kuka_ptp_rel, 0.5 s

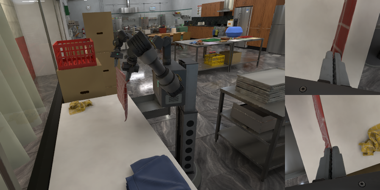R joints 154 56 -122 111 -79 40 43, 444 -360 1206, 20 27 -94, 95 20 25, 2. L joints 144 22 -86 131 -68 32 -47, 354 74 1208, 29 -17 -94, -94 -20 -26, 3. Torso joints 703. Base. Camera 370 1286 1604, -9 -91 -40, -99 12 -5

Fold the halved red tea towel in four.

R: GRIP(0.0)
L: GRIP(1.4)
